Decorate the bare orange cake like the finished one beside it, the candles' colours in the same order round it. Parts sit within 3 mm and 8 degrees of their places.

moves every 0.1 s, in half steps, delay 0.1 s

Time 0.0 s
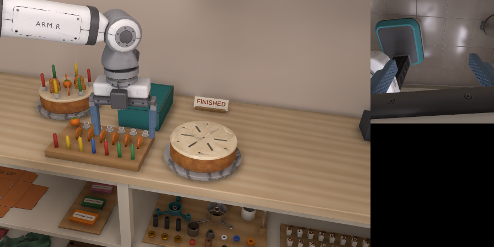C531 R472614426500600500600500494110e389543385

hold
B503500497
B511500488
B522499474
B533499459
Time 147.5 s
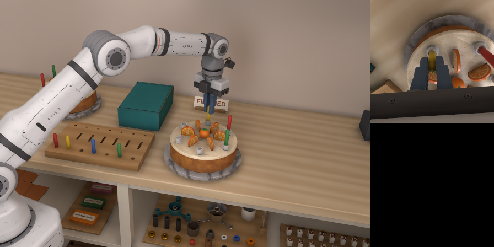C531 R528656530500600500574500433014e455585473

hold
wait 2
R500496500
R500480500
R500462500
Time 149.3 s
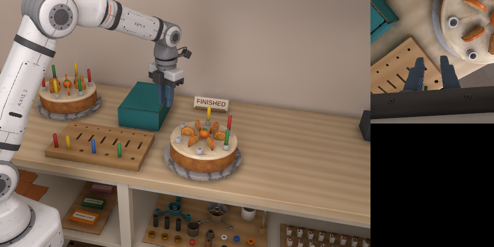C531 R485646521501600500574500433024e423554457

R388514476
R388514476
R390514477
R390516477
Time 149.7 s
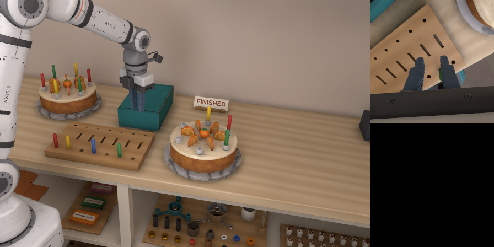C531 R463649516501600500574500433024e411548450

R391518476
R389518474
R390518477
R390520477
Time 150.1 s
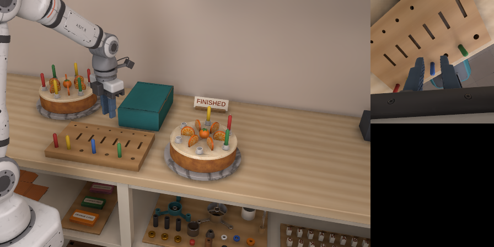C531 R441653512501600500574500433024e401545442

R392524477
R397524478
R413526482
R432528487
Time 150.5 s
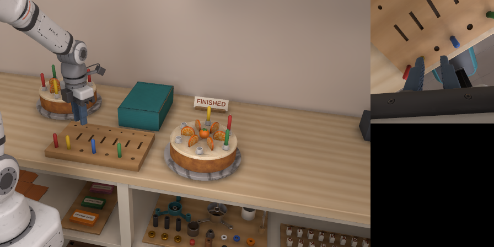C531 R419658507501600500574500433024e395543437

R463528492
R487524498
R500516500
R500506500
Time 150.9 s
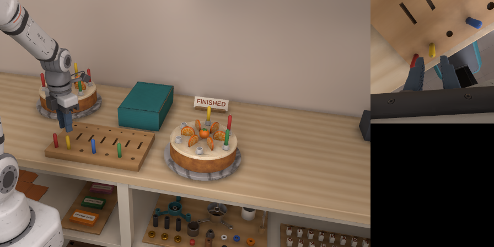C531 R412663506500600500574500433024e395543438

hold
hold
hold
R500516500
R500532500
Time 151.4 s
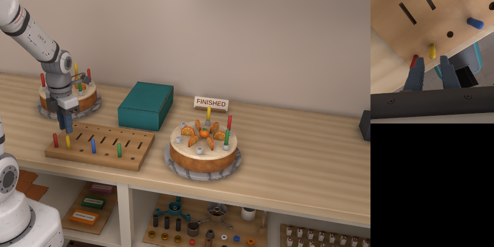C531 R412663506500600500574500433024e395544439

R500546500
R499546502
R500534500
R500520500
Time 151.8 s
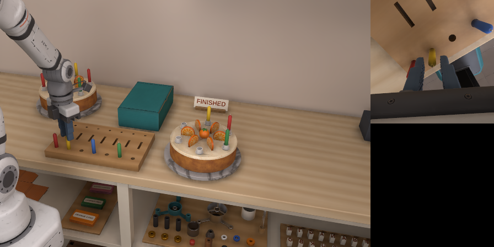C531 R412672506500600500574500433024e397545446

hold
hold
R500500500
R500500500500500500476
hold
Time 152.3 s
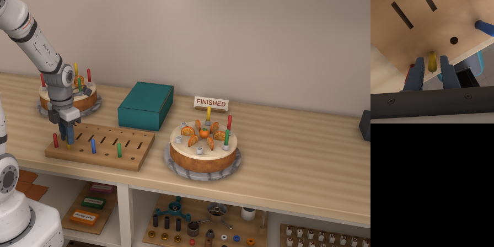C531 R412674506500600500574500433024e397545447

hold
hold
hold
hold
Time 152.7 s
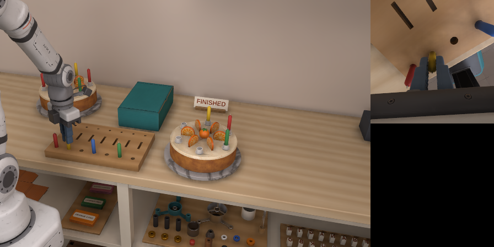C531 R412674506500600500574500433011e397545447

R500490500
R500472500
R507444498
R518418496
R539408494
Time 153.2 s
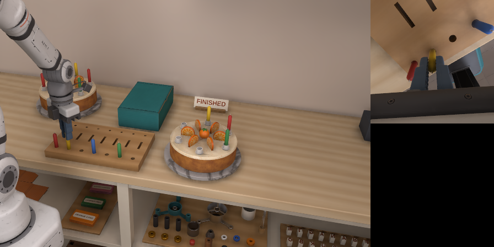C531 R413666506500600500574500433011e395543439

R564414491
R585432486
R598446483
R604458481
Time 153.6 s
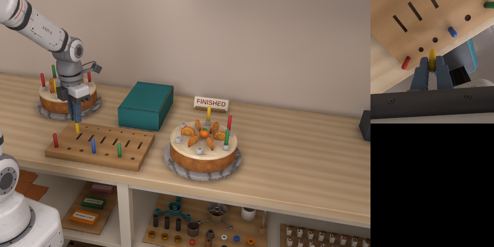C531 R427650504499600501574501433011e395543431

R607466480
R610474480
R612480481
R612484481
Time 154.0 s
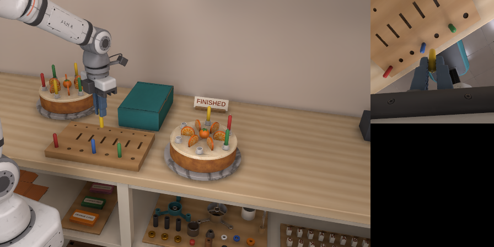C531 R448643499499600501574501433011e399543434

R613488480
R613492480
R614496481
R614498481
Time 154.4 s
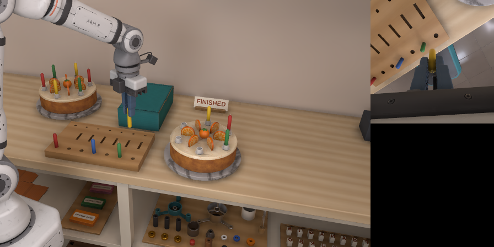C531 R470641495499600500574501433011e409545439

R613500480
R613502480
R612506481
R612510481
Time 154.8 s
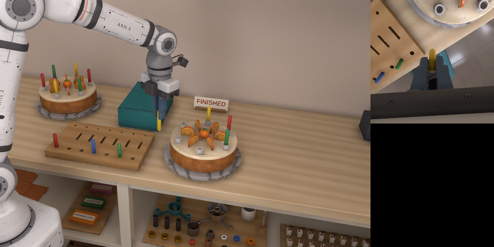C531 R493640491500600500574500433011e423550444

R610512480
R598516483
R578520486
R550524490
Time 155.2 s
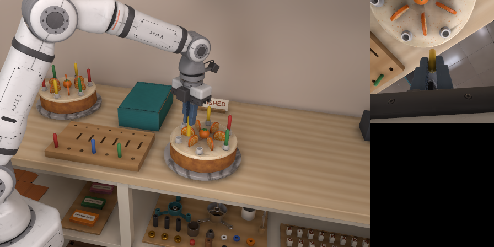C531 R514643488500600500574500433011e437557447

R524526495
R506520499
hold
hold
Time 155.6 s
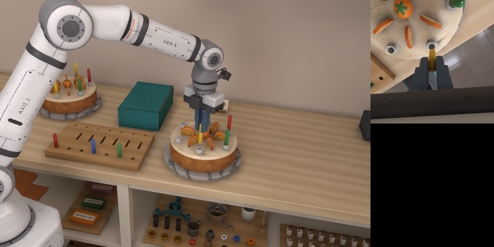C531 R519648487500600500574500433011e440559448

hold
R499510502
R500522503
R500526503
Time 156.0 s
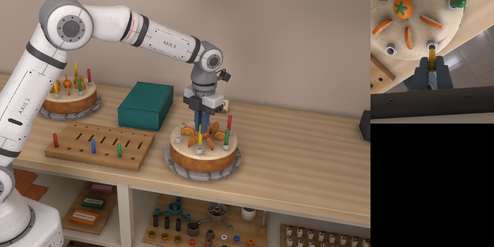C531 R519650487500600500574500433011e441559448

R502520501
R500516500
R498516499
R498514499
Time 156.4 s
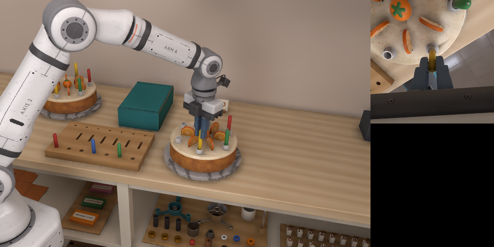C531 R519654487500600500574500433011e442560449

R500512500
R500510500
hold
R500502500
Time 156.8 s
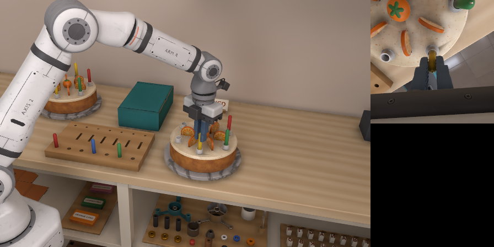C531 R519656487500600500574500433011e442561449

hold
hold
R500500500500498500513
hold
hold
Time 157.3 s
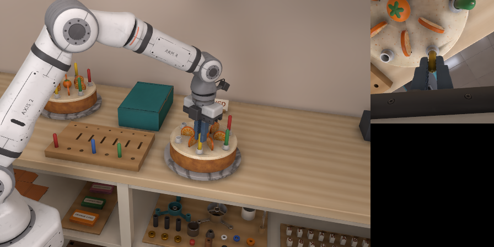C531 R519656487500600500575500434016e443561449

hold
hold
hold
R500490500
R500472500
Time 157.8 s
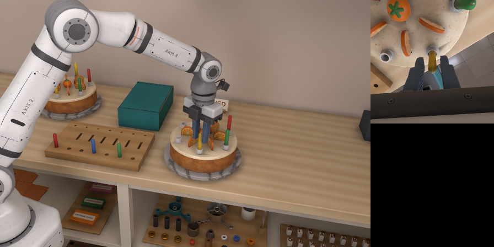C531 R519655487500600500575500434024e442561449

R500452500
R500438500
R486438502500498500500
R461450506500496500500
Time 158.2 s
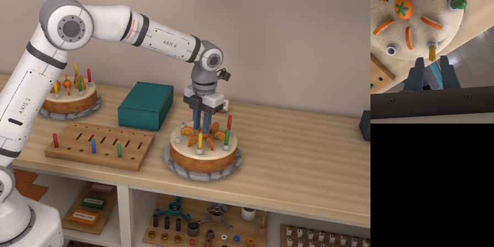C531 R518644487500600500575500434024e439558447

R430472510500492500500
R408490513500490500500
R395504516500488500500
R392514517500488500500
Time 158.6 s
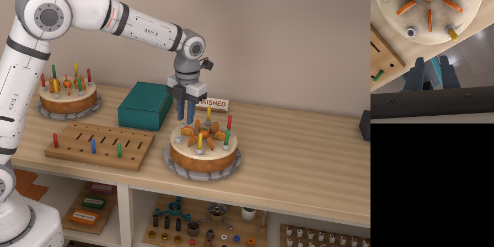C531 R501641490501600500579499439024e426551444

R394520515499488502500
R394524515500490503500
R395528516502490501500
R396532515500488500500
